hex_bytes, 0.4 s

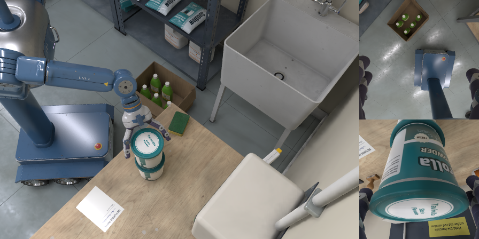R -79 988 446, 27 84 -47, 87 -1 49, 126, tips 0 -74 145, 12 71 147, -12 72 146. L -147 902 1152, 0 100 0, 7 0 -100, 126, tips 0 75 145, 12 -74 147, -12 -74 147. Camera 1223, 3 88 48, 100 -3 0

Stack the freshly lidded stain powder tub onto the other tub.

79F8006728049467F50198008008008007EE7FF8007F0800800800800800800800000800800800800800800800800800
